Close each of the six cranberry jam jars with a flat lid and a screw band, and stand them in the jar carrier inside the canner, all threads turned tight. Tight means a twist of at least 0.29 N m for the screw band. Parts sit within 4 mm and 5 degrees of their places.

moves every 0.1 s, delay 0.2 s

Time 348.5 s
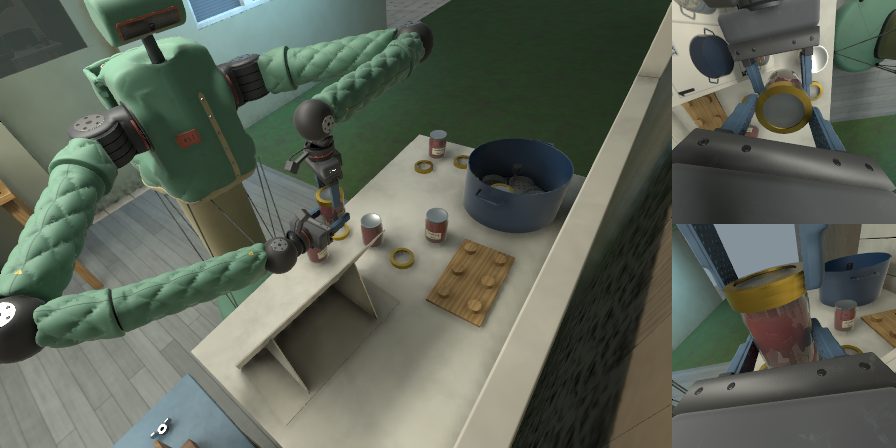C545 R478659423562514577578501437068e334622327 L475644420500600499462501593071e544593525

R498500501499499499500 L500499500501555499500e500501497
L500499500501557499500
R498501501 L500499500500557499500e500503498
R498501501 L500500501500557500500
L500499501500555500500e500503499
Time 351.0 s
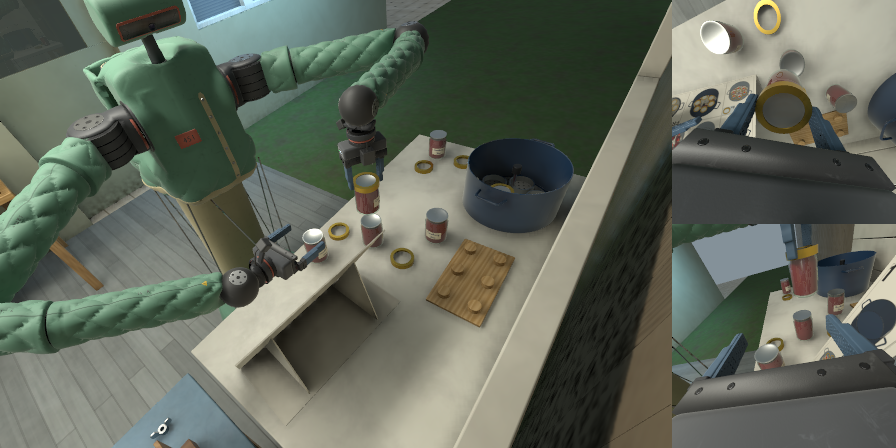C545 R454659400562514577578500437110e304617327 L502644432499600500594501534071e545599550

R471500481 L558499525500480500500e495500533
R481501488 L559500525500480500500e495501531
R490500495e491500502 L559499524500480499500e496500527
Re497504501 L557501524500480499500e495501522
L557500524500481499500e495500520
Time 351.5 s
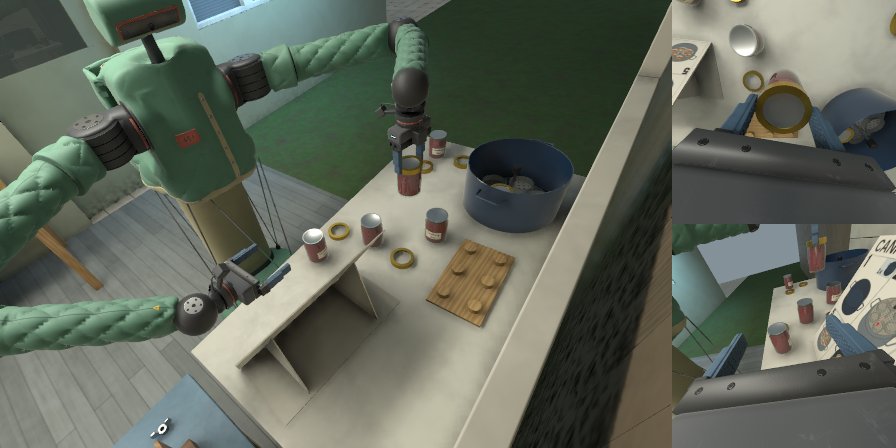C545 R437659387562514577578500437110e283613330 L530645445500600500579501561071e542601572

L558498525500481500500e496499516
L558499525500482500500e496499514
L557500525500483499500
L556500524500485499500
L554498522500487500500
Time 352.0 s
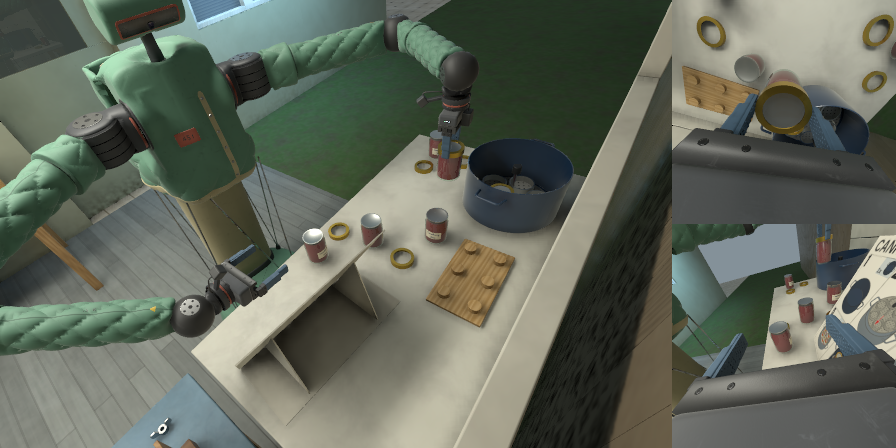C545 R435659387562514577578500438110e282613331 L561645458499600500553500585071e539601583

L547499520500489500500
R499501500 L538499516500492499500e501498497
L526499511500495499500e501495496
L516498506
L506498502500499499500
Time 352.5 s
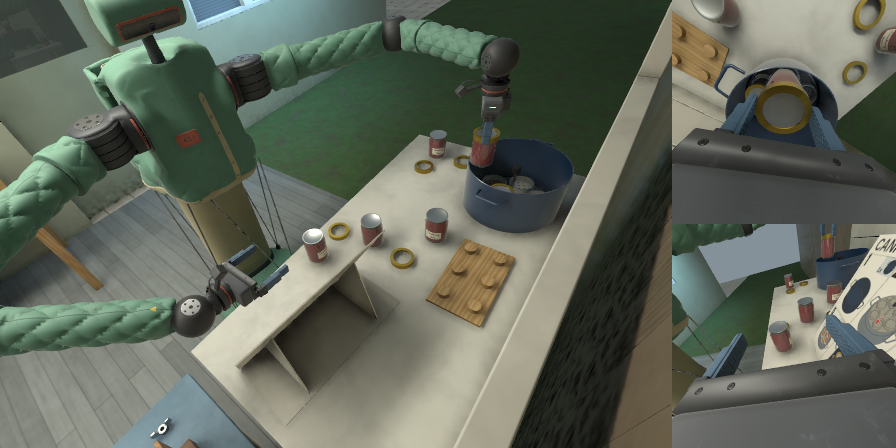C545 R435659387562514577578500438110e282614331 L591646472500600500529500596071e538602586

L501497500
L499498500500500500500
hold
L498499500
L498503500
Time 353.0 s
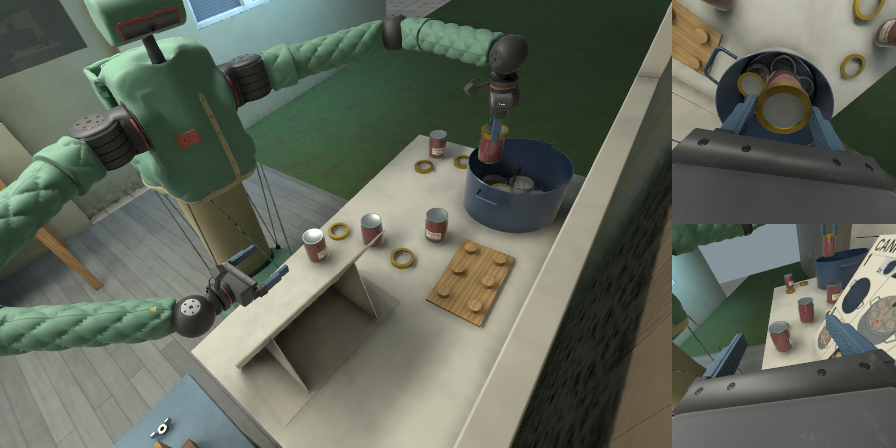C545 R435659387562514577578500438110e282614331 L596646474500600500526500596071e538602586

L498510500
L498522499
L497535499500500499500
L497546500
L498548500
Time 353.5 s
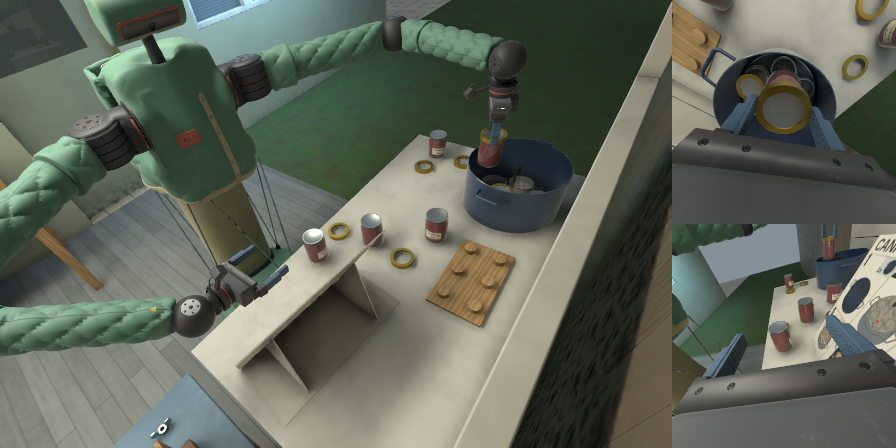C545 R435659387562514577578500438110e282614331 L596650474500600500526500596071e538603586

L498546501e502507495
L498539501
L499526500
L498516500
L498507500
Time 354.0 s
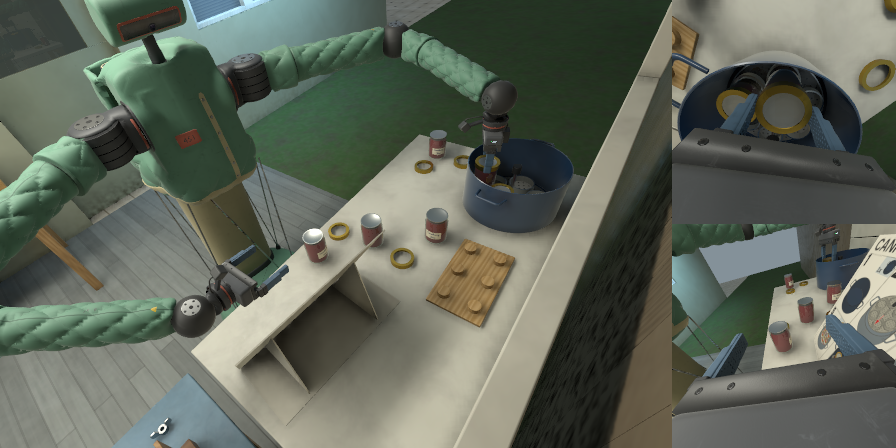C545 R435659387562514577578500438110e282614331 L595675474501600500526500596071e538608586

hold
hold
hold
hold
hold
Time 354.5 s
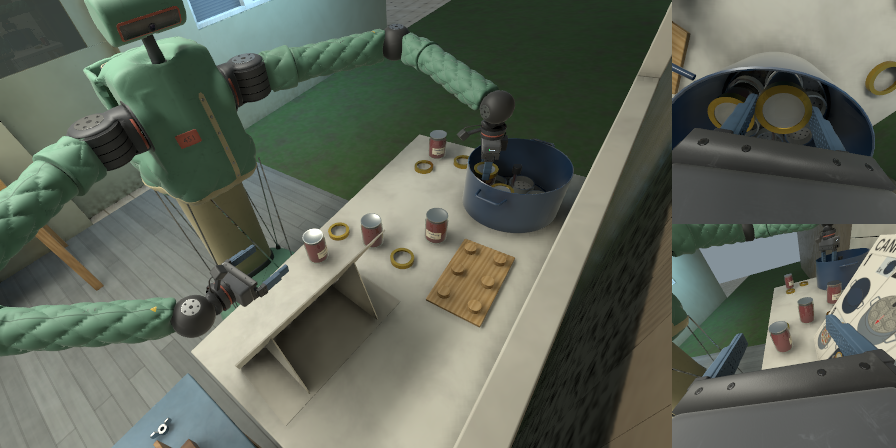C545 R435659387562514577578500438110e282614331 L595680474501600500526500596071e538610586

hold
hold
L499497500
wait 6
L499500500
L499502500
L499505501
L499508501
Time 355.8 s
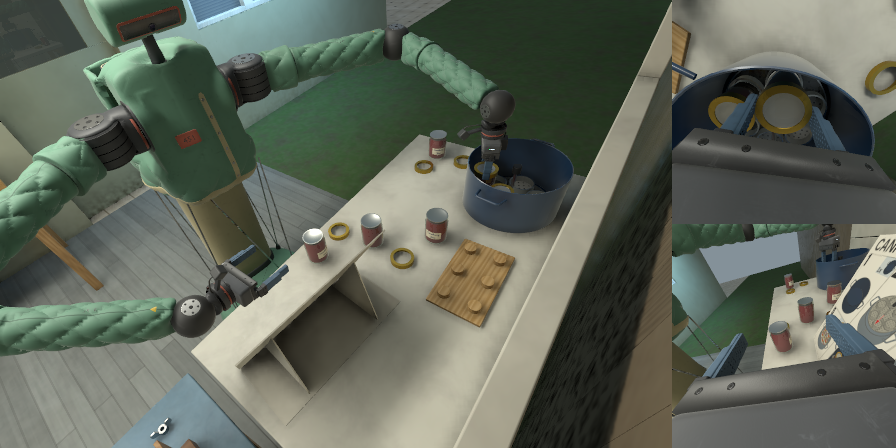C545 R435659387562514577578500438110e282614331 L595680474501600500526500596071e538610585

L499510501
L499511500
L499510500
L499507500
hold
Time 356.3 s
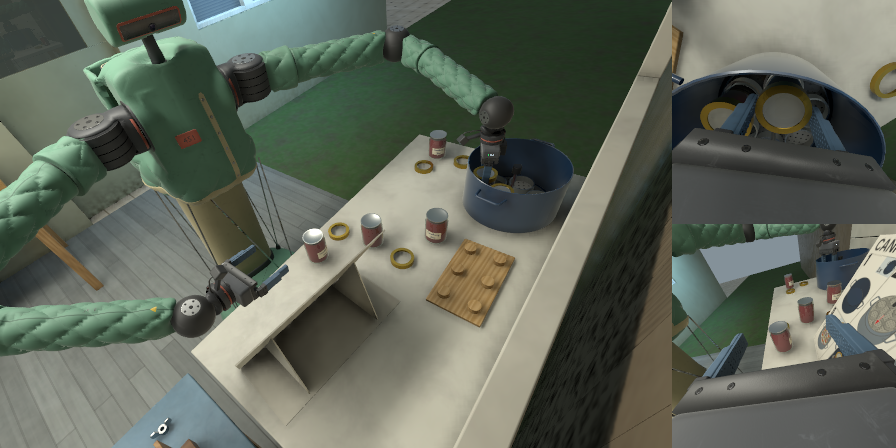C545 R435659387562514577578500438110e282614331 L595685474501600500526500596071e538611585

L499501501
hold
hold
L499499500
hold
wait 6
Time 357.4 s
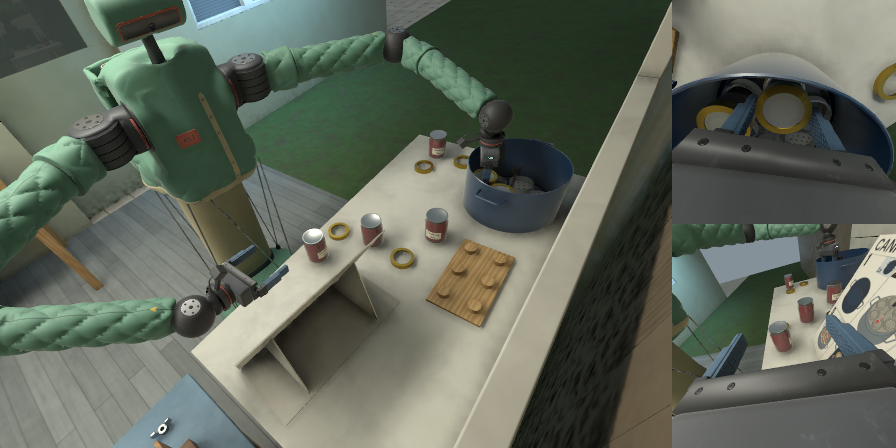C545 R435659387562514577578500438110e282614331 L595687474501600500526500596071e538612585

L499500500500500500510
L499500500500500500508
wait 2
L499498501
L499493501
L499485501500500499508
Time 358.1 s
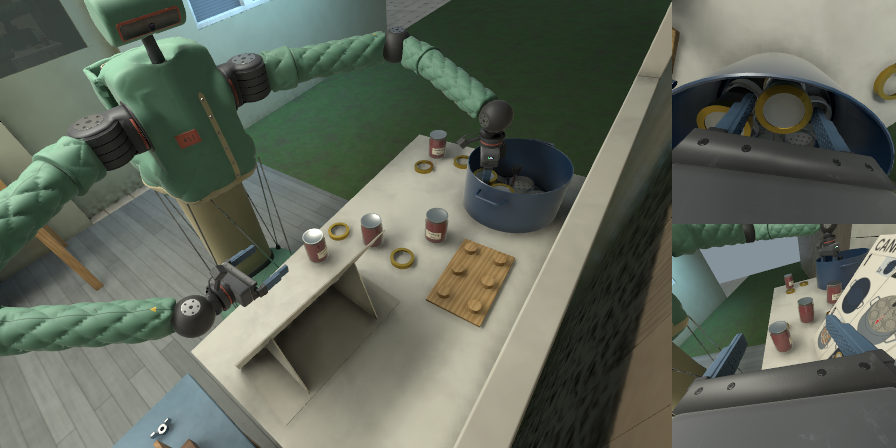C545 R435659387562514577578500438110e282614331 L596687474501600500526500596079e538612584

L499471500
L497459500500499500500
L492459500500496500500
L485467498500491500500
L470481496500485500500
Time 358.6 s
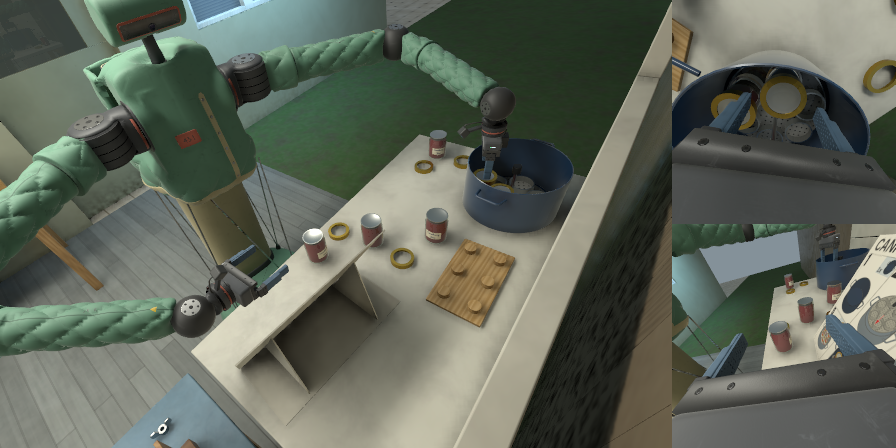C545 R435659387562514577578500438110e282614331 L595675474501600500526500597087e538609586

L455493494500479500500e499495505
L445501493500472501500e498496506
L438505491500466501500e499499503
L436511491500461501500e500501500
L440515492500460501500
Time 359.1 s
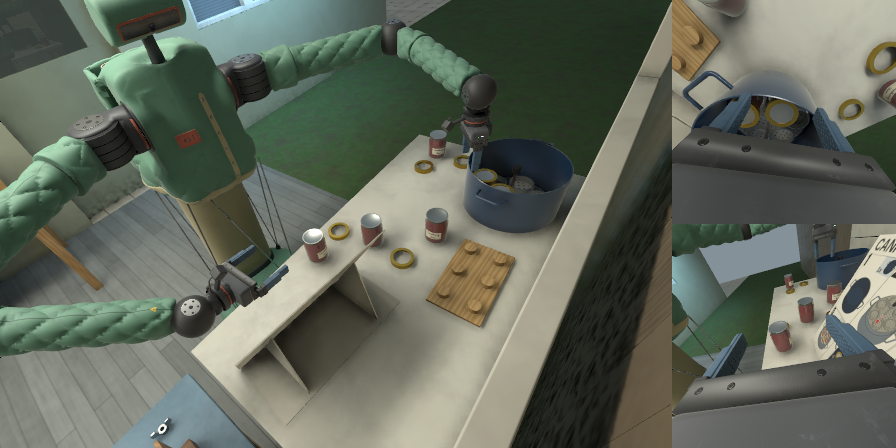C545 R435659387562514577578500438110e282614331 L578666471502600500494500600087e536607590

L442516492500459501500
L443516492500458501500
L445515493500459501500
L445515493500458501500
L447514493500459500500e505502486
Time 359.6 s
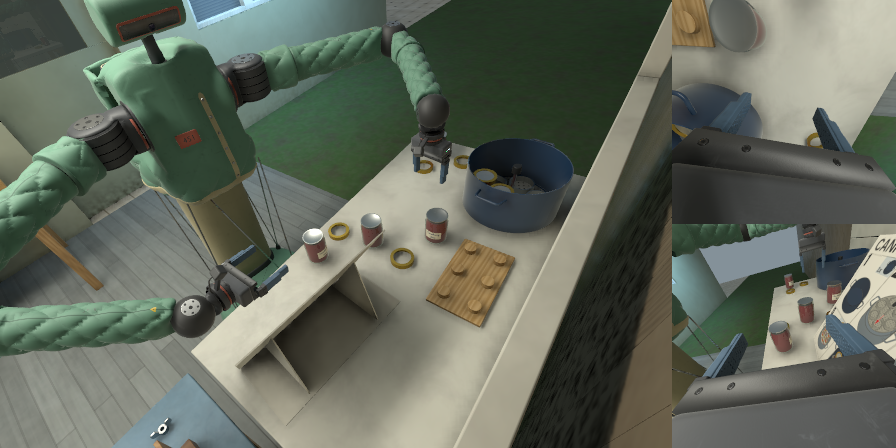C545 R435659386562514577578500438110e282614331 L547673465501600501428500569087e536609590

L447515493500459500500
L448514493499460500500
L447514493499460501500
L445515493500459501500
L445516492500461500500e507509469
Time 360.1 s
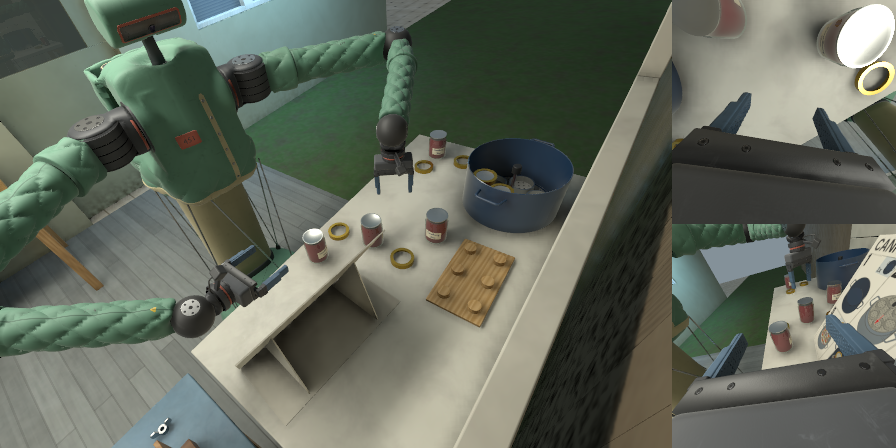C545 R435659386562514577578500438110e282614331 L519680460501600501400501501087e539612583

L441517492500461500500e507511464
L442516492499464501500e506512464
L443516493499468501500
L451518494500474500500
L464523496500481500500
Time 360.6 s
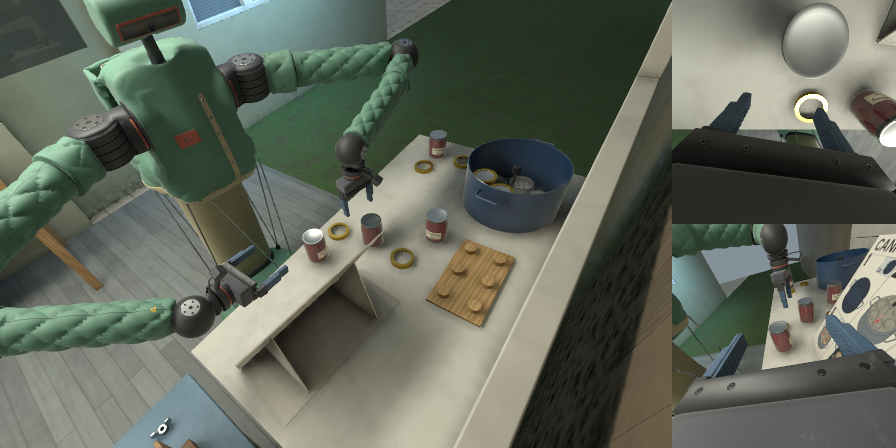C545 R435659386562514578578500438110e282614331 L489689455500600500424500435087e542618567

L479522497500487500500
L490518499499493501500
L496512501499497501500
L500505501500499500500
L500501501
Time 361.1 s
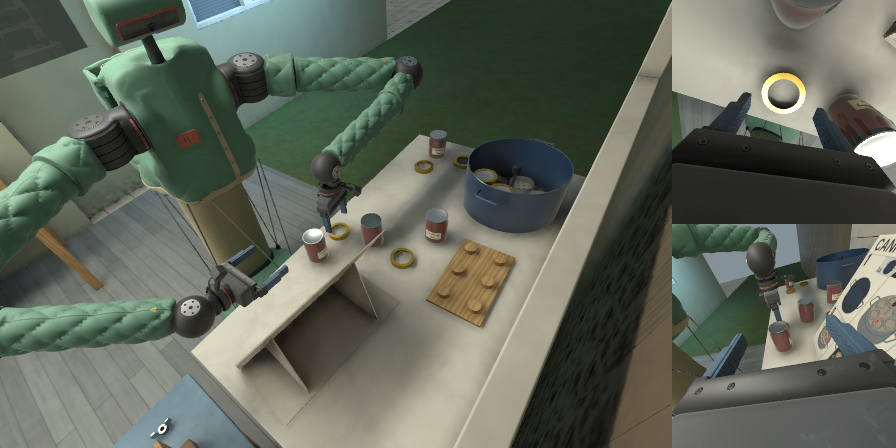C545 R435659386562514578578500438110e282614331 L472698452500600501448501414087e543628554

hold
hold
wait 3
L500502501
L501502501
hold
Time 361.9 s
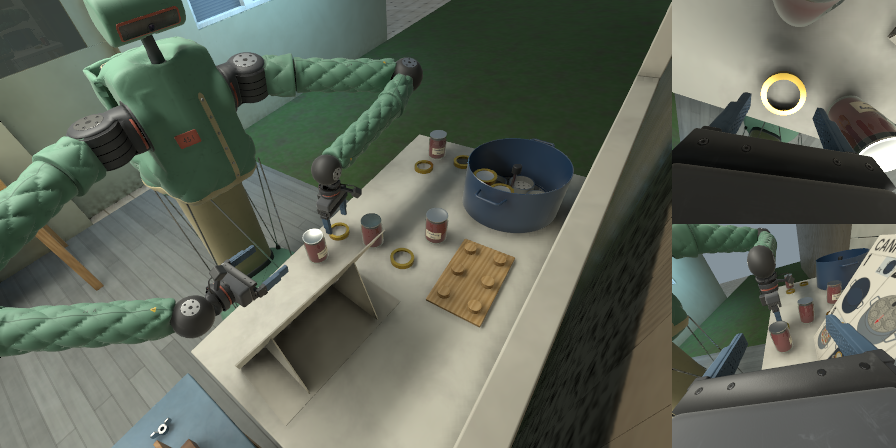C545 R435659386562514577578500438110e282614331 L472700452500600500449500414087e543628554

hold
hold
L499506501
L499513501
L500520501e500503498
L500524501
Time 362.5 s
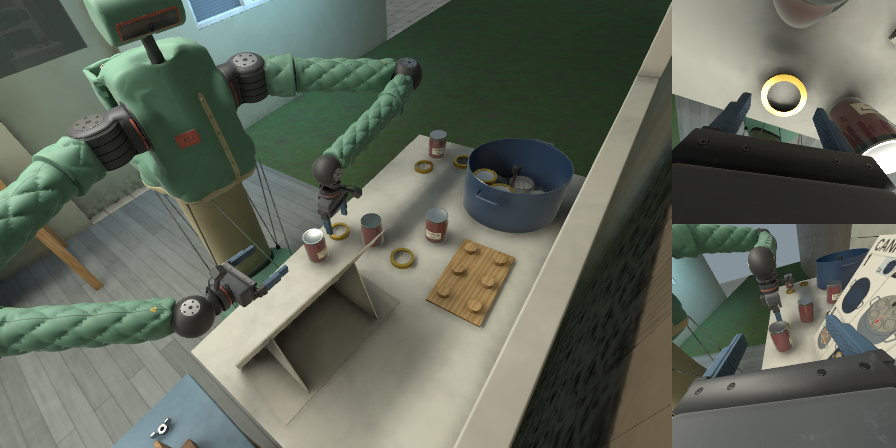C545 R435659386562514577578500438110e282614331 L472700452500600500449500414087e543629554

L500519501
L500513501
L500507501
hold
hold
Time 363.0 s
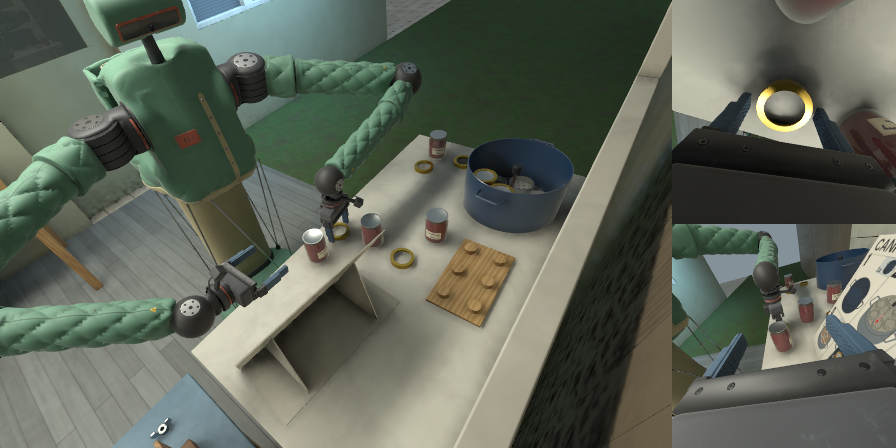C545 R435659386562514577578500438110e282614331 L472710453500600500449500414087e542632554

L500500500499500500474
hold
hold
hold
hold
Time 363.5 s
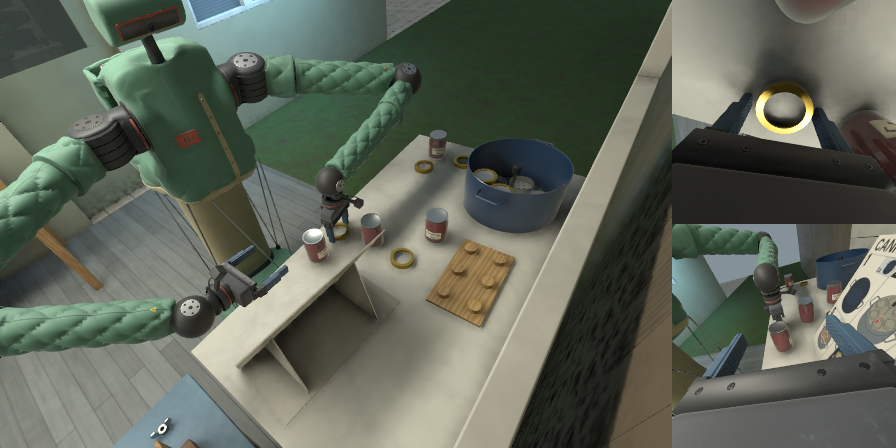C545 R435659386562514577578500438110e282614331 L473711453500600500449500414083e542633554

hold
L499494501
L499486500500498500500
L498474498500493500500
L496463497501488500500
L494452493500481500500e503481488
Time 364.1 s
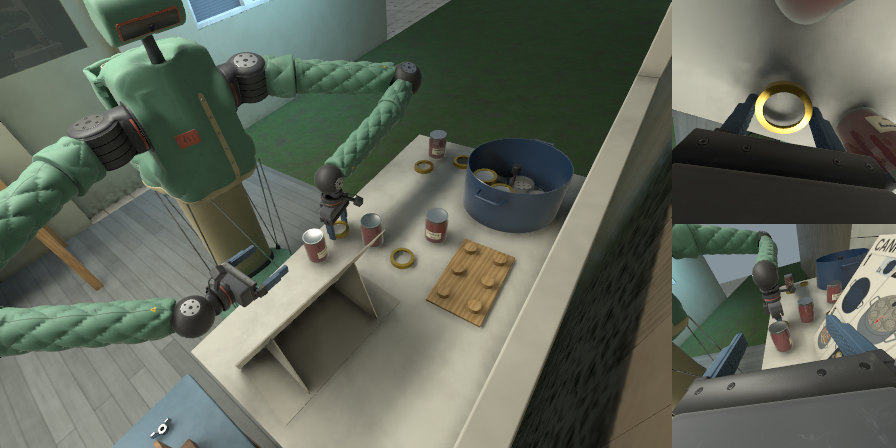C545 R435659386562514577578500438110e282614331 L472708452500600499451499413071e542632554

L491449490500476500500e503479481
L487456485500476500500e503482473
L484467481500478500500e501491466
L478480472500479500500e500498455
L473488465500479500500e497501444
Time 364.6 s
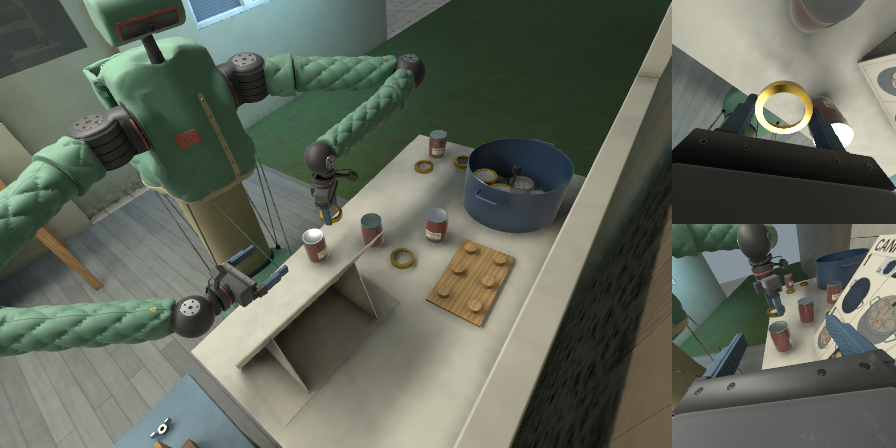C545 R435659386562514577578500438110e282614331 L469685447500600500483500401071e544623547

L473493466500482500500e494502445
L478496473500487500500e494502457
L485498482500493500500
L491499490499496500500
L496500496
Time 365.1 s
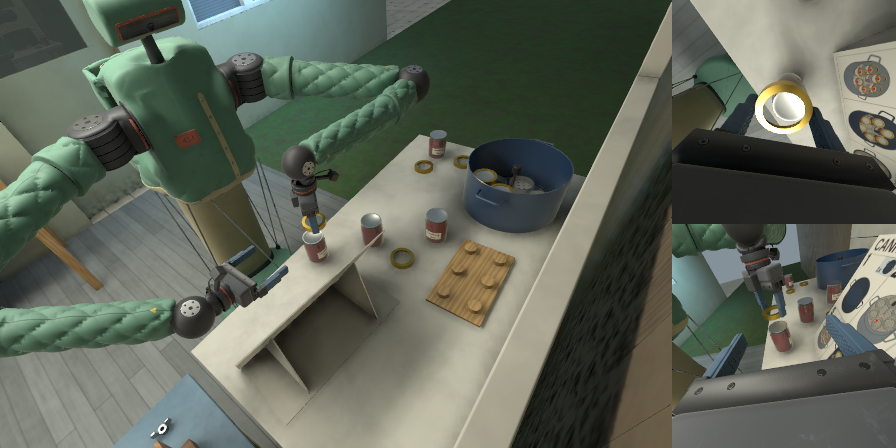C545 R435659386562514578578500438110e282614331 L457678431500600500517500401071e543624523

hold
hold
hold
hold
L500505501
L500510501
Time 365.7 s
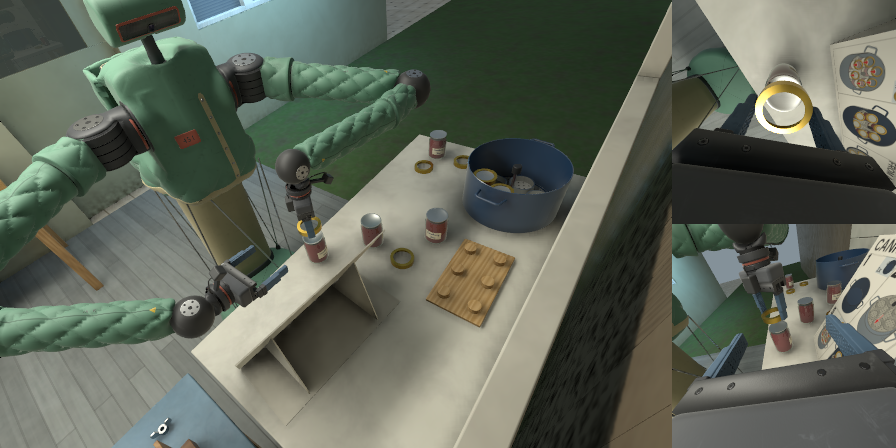C545 R435659386562514577578500438110e282614331 L455677428500600500520500402071e542625518

L501516501
L501520501501500500500
L500517501
L500512501
L500509501
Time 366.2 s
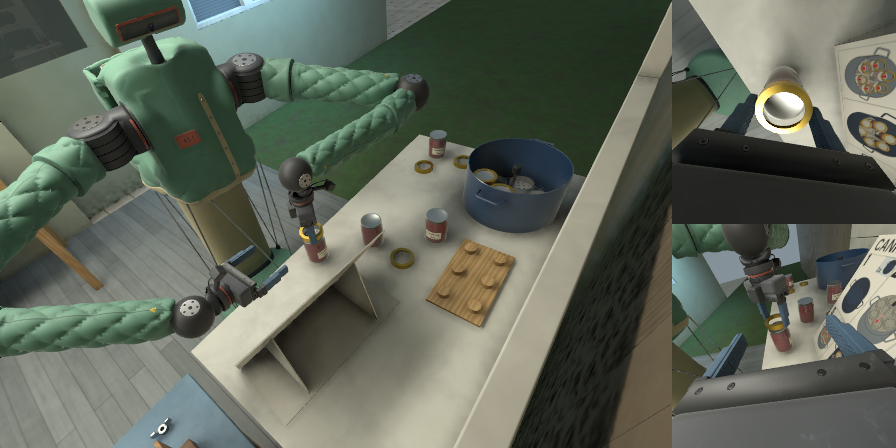C545 R435659386562514577578500438110e282614331 L455684428500600501521501402071e542628518

L500509501499504500500
L499507501499523500500e501494499
L500506501500544500500e502489498
L500505501501554500500e502488497
L500505501500556500500e501488497
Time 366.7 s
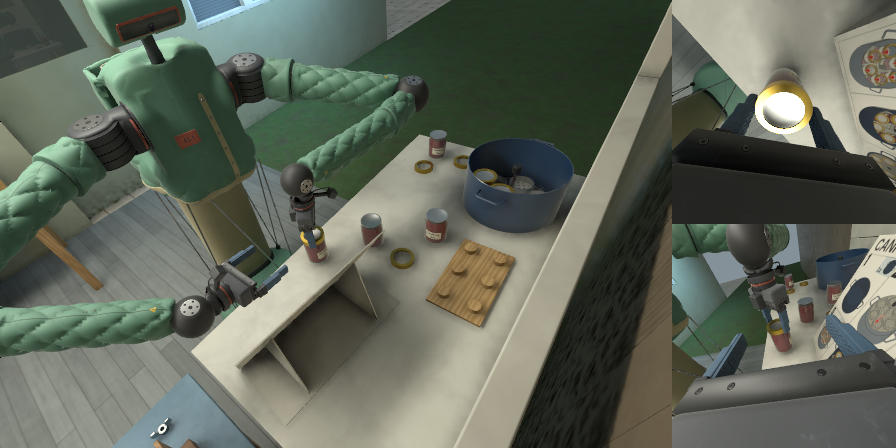C545 R435659386562514577578500438110e282614331 L455688428500600500498500400071e542630518

L500505501500556500500e500489496
L500505501501557500500e501489496
L500505501500556500500e500489496
L500505501500556500500e501488497
L500505502500556499500
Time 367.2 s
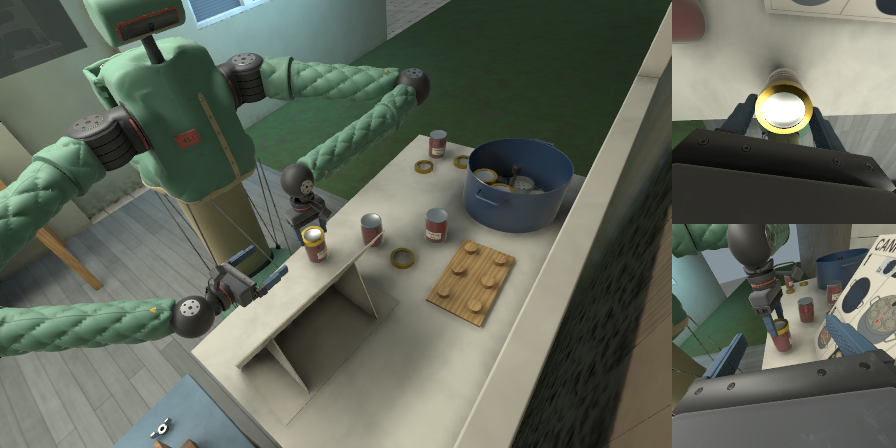C545 R435659386562514577578500438110e282614331 L455688428500600500413500451071e542623517

L500505502500556499500
L500505501500556499500
L500505501500557499500e500487495
L501505501500558499500
L501505501500557499500
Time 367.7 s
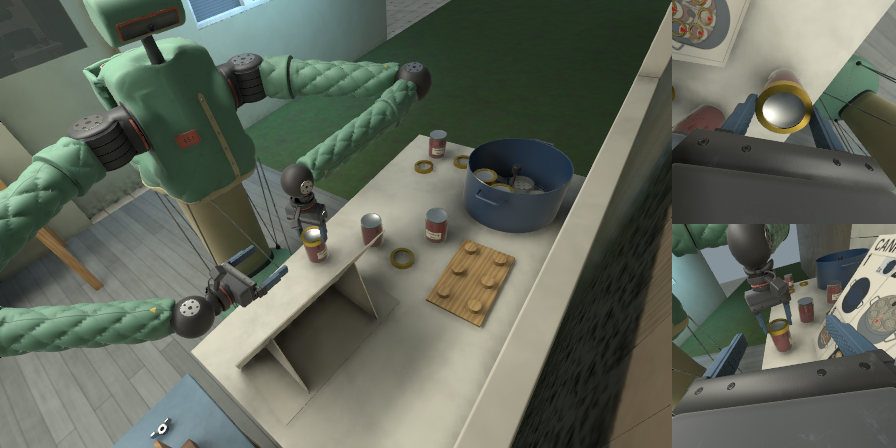C545 R435659386562514577578500438110e282614331 L455688428500600500413500549071e543619516

L501505501500557499500
L501505501500557499500e500488496
L501504501500551500500e500487497
L501504501500529500500
hold
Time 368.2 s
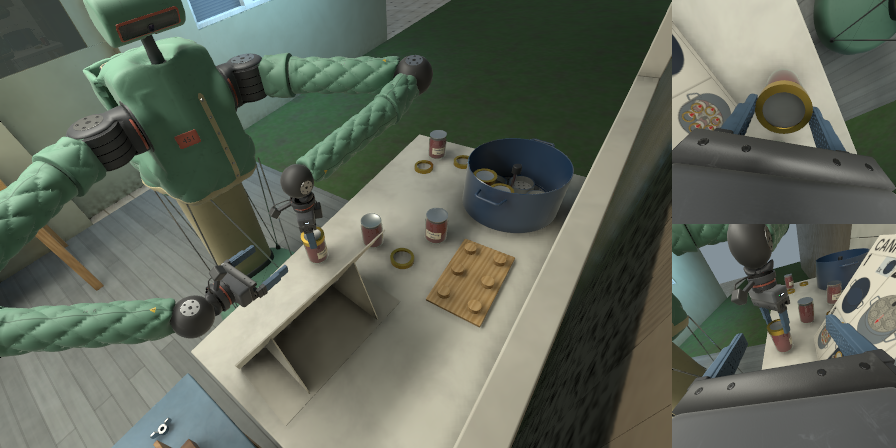C545 R435659386562514577578500438110e282614331 L455689428500600500498500600071e543613515

hold
L501497501499497499500
L501489501499492499500
L501480501500477500500
L501475502500462500500
